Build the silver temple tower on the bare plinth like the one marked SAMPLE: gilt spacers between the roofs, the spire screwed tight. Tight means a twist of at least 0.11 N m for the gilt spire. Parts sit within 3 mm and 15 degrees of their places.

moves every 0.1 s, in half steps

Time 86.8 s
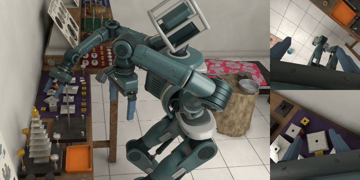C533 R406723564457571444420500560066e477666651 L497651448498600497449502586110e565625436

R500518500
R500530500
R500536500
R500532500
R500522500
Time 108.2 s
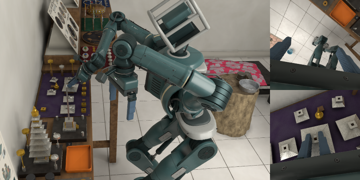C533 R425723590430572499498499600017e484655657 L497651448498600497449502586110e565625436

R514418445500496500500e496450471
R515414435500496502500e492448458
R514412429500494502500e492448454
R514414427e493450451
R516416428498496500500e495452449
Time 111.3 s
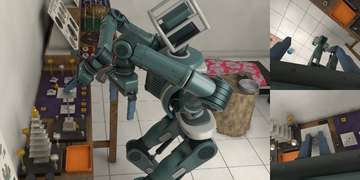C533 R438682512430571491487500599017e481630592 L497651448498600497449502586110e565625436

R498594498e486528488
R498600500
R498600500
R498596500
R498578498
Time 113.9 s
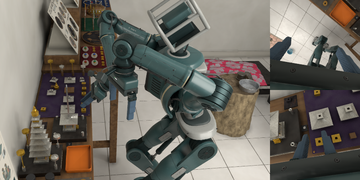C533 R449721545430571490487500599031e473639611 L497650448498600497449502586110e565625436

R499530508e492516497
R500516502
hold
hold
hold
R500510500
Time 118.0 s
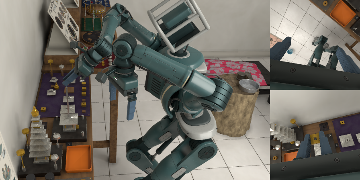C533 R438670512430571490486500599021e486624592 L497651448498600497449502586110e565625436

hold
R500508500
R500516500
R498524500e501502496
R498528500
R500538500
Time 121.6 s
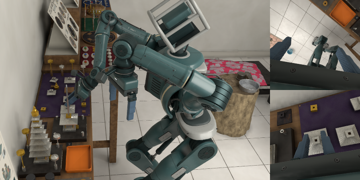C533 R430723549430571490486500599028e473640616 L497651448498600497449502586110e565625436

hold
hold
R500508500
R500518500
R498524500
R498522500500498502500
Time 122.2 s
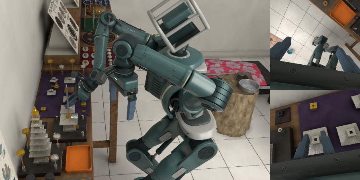C533 R430726549430571490486500599028e472643615 L497651448498600497449502586110e565625436

R500514500
R500506500500500500500
hold
hold
hold
R500500500500500500472
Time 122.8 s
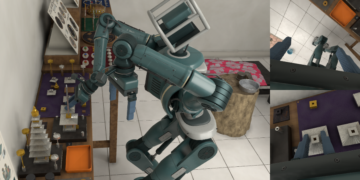C533 R429728548430571490486500599028e471644615 L497651448498600497449502586110e565625436

hold
hold
hold
hold
hold
R500494500
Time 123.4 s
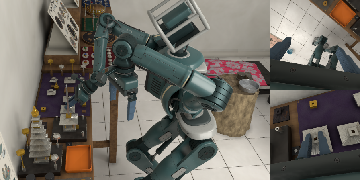C533 R429728548430571490486500599017e471644615 L497651448498600497449502586110e565625436

R500484500
R500462500
R502438500e521458511
R502416498e528446514
R505404497e534444519
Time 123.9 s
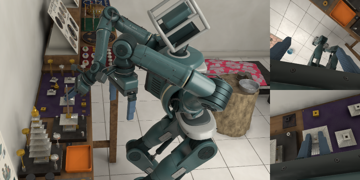C533 R430716548430571490486500599017e475636617 L497651448498600497449502586110e565625436

R505398497e536448519
R507396495e536452517
R507396491e535456513
R510396487e533460507
R515398480e533464499
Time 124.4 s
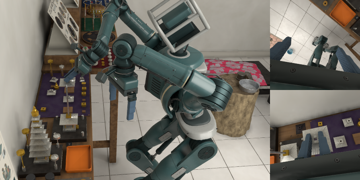C533 R432686546430571490486500599017e484624621 L497651448498600497449502586110e565625436

R522404473e530466490
R528416460e524470473
R532430442500502500500e521474454
R529452423e514482431
R519470408e506494416
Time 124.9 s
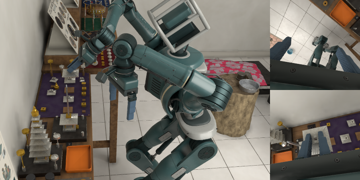C533 R438668533430571491487500599017e490616612 L497651448498600497449502586110e565625436

R505486406e500504411
R496500413e498514415
R492506430e497518433
R493506452498498500500e498514455
R495504475
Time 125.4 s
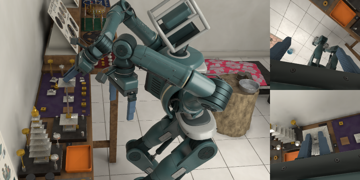C533 R438667513430571491486500599017e490619592 L497651448498600497449502586110e565625436

hold
hold
hold
hold
R500508500
R500516500
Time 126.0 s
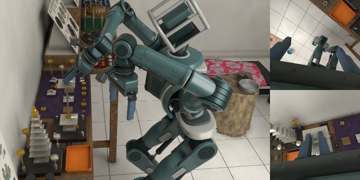C533 R438668512430571490486500599017e490620591 L497651448498600497449502586110e565625436

R498524500
R498528500
R500536500
R500548500500502500500
R500572500
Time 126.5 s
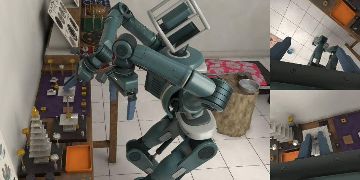C533 R437679512430571491487500599017e488622590 L497651448498600497449502586110e565625436

R500592498
R498602498
R498600498
R498588498e487530478
R498568498
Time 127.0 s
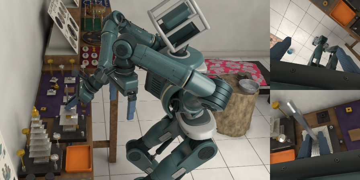C533 R438703512430571491487500599017e483630585 L497651449498600497449502586110e565625436

R498542498
R498524498
R498510498
hold
hold
R498498498500500500515
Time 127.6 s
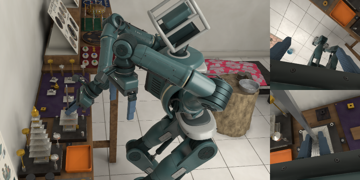C533 R438708512430571491487500599017e482633583 L497650449498600497449502586110e565625436

R500496498
R508492499
R520488503
R537482507
R548480515
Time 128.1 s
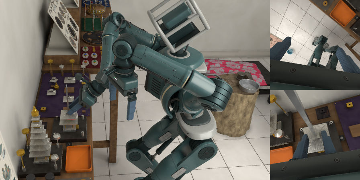C533 R441706512430571491487500599032e484630584 L497651448498600497449502586110e565625436

R545490537
R532504559500498500500
R515518581e498478554
R505530592500500500500e496484560
R501534595e493492564
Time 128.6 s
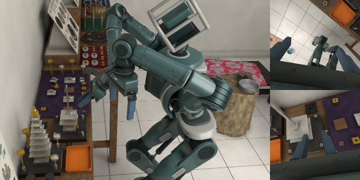C533 R449708529430571490486500599032e485624596 L497651448498600497449502586110e565625436

R499538595e489500565
R495540594e487506563
R493546590e485514561
R493548578e480528554
R491548563e470548558
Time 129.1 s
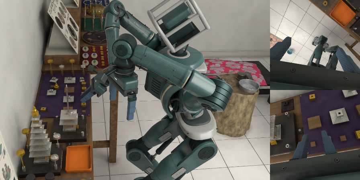C533 R448719553430571490486500599032e481627612 L497651448498600497449502586110e565625436

R492540539e470550544
R497530520e477540523
R499514506e489520507
hold
hold
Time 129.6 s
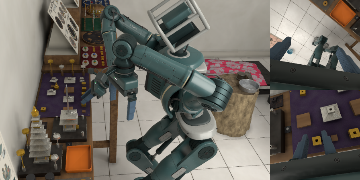C533 R447725559430571490486500599032e476635619 L497651448498600497449502586110e565625436

hold
R500510500e494512501
R500522500e485528504
R500526502e483536506
R500524502500500502500e483536506
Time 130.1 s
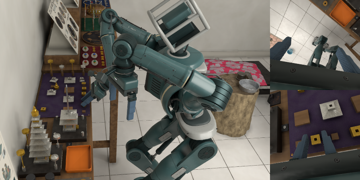C533 R448729559430571490486500599032e474640620 L497651448498600497449502586110e565625436

R500516502
R500508500
hold
R500502500
R500502500500500500468
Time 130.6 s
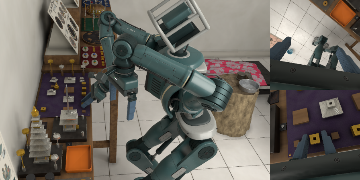C533 R448731559430570490486500599032e472643620 L497651448498600497449502586110e565625436

R500500500
hold
hold
R500498500
R500488500
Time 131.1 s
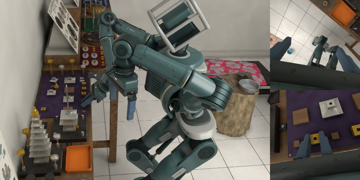C533 R447731559430570490486500599021e472643620 L497651448498600497449502586110e565625436

R500472500
R502448500e522460517
R500424498e533444523
R501406496e543438526
R499396492e546440529
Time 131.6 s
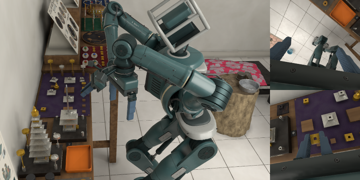C533 R447713558430570490486500599021e479632625 L497651448498600497449502586110e565625436

R500392488e547444525
R499394482e546450517
R495396475e540458506
R495400467500500498500e531466494
R493406452e521470477
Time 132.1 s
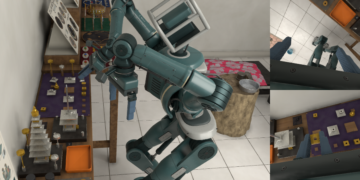C533 R446685552430571490486500599021e490620628 L497650448498600497449502586110e565625436

R489416438
R485432421
R483450409
R479466402
R478476400
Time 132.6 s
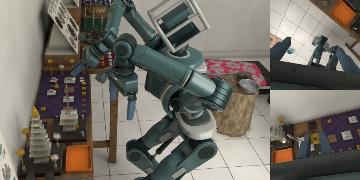C533 R442670529430571491486500599021e490617610 L497651448498600497449502586110e565625436

R479490406
R479500416e500516417
R484504439
R489504462
R494504485
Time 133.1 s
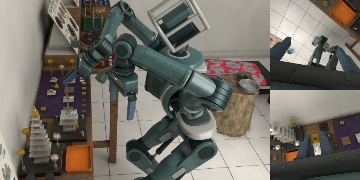C533 R438670512430571490486500599021e489620592 L497651448498600497449502586110e565625436

R499502496500500500500
hold
hold
R498508500
R498516502
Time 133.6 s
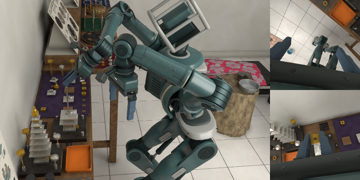C533 R438671512430571490486500599021e489621591 L497651448498600497449502586110e565625436

R500524502
R500526500
R500530500
R500536500
R500556500
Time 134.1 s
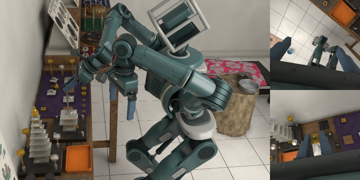C533 R438678512430571490486500599021e487623590 L497651448498600497449502586110e565625436

R498578498
R498592498
R498596500
R498586500e487528480
R498568498
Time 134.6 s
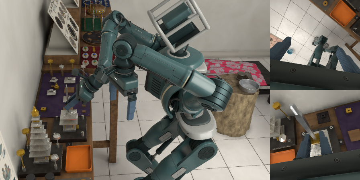C533 R438702512430571490486500599021e483630586 L497651448498600497449502586110e565625436

R498542500
R498526500
R498510500
hold
hold
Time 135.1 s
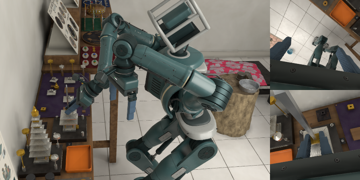C533 R438707512430571490486500599021e482633584 L497651448498600497449502586110e565625436

R498500498500500500514
R500496498
R510492501
R523486505
R539482510
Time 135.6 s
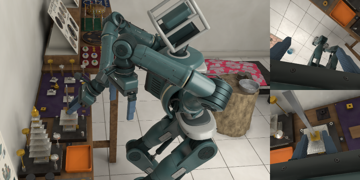C533 R441705513430571490486500599035e483631585 L497651448498600497449502586110e565625436

R546480519500504500500
R532490547499516494500
R510502574496530485493
R487514595495540481500e488494553
R475520608495546481500e486498559
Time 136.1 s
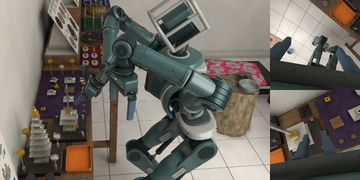C533 R444705530437577504510503599028e483627593 L497651448498600497449502586110e565625436

R470522611494548483500e483504560
R472524613496548485500e484508558
R472522613500550488500e487510553
R472520613502550488500e489510547
R470520611503550492500
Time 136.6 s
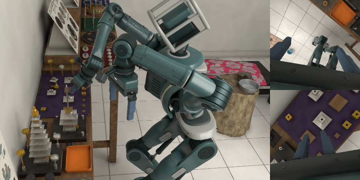C533 R437710560453584527553501585028e479629608 L497651448498600497449502586110e565625436

R470520611505550495500
R472520611507550497500e483532548
R472518611508550501500e478546555
R472518613510550503500e480548554
R472516611512548504500e483550550
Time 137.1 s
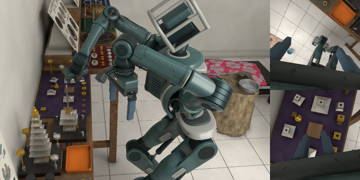C533 R429715590472582550585497553028e475637622 L497651448498600497449502586110e565625436

R472516611515546506500e488542541
R472518609517542508500
R474520599517540510500
R478524586515536510500e492532515
R486524559509526507500e490534513
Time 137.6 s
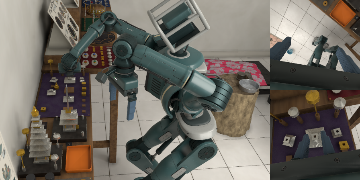C533 R422721616488572568598499518028e473647630 L497651448498600497449502586110e565625436

R494522531506516503500e491530507
R499512510504506503500e494518501
hold
hold
hold
R497508495
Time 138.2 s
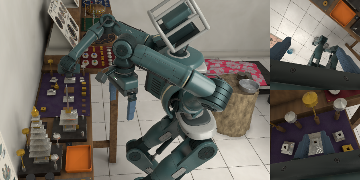C533 R422723618490570570599500514028e472651631 L497651448498600497449502586110e565625436

R495518495498498500500
R497522495
R498520500
R498514500
R498508500500500500472
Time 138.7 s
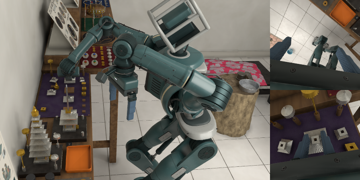C533 R421728617490571570599500515028e470654630 L497651448498600497449502586110e565625436

hold
hold
hold
R500498500
R500490500
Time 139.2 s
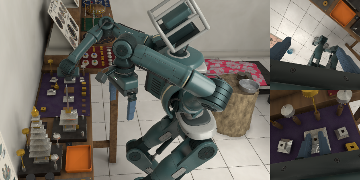C533 R421728617490571570599500515017e470654630 L497651448498600497449502586110e565625436

R501476496500498500500
R502462484500486500500
R507450467502472500500
R510440445502464500500
R514434427500460500500
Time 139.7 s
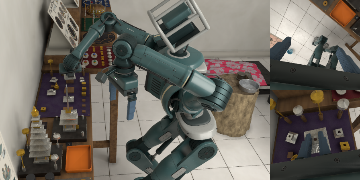C533 R422717610478571567595500532017e473647630 L497651448498600497449502586110e565625436

R518434418500460500500
R520436414500462500500
R519440412500458500500e516456474
R519440412500454500500
R519438410500452500500
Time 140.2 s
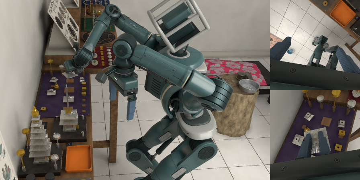C533 R427700587454571553576500565017e477635625 L497651448498600497449502586110e565625436

R519438410500452500500
R521440410500452500500
R521440408500452500500
R521438408500452500500
R521440408500452500500
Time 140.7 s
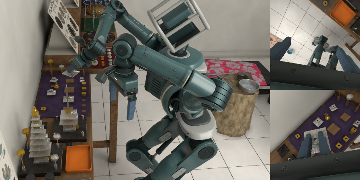C533 R433684563435571528540500592017e481628620 L497651448498600497449502586110e565625436

R523440408500452500500e517476482
R523440408500452500500e515478480
R522444404500452500500e509486477
R518452400500454500500e502494470
R511464396500464500500e499498449
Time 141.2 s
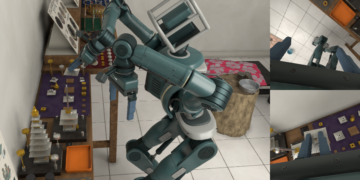C533 R439669538430571499498500600017e484623613 L497651448498600497449502586110e565625436

R503476395500476500500e500502431
R496492402
R492502416498496502500
R492506440
R493506463
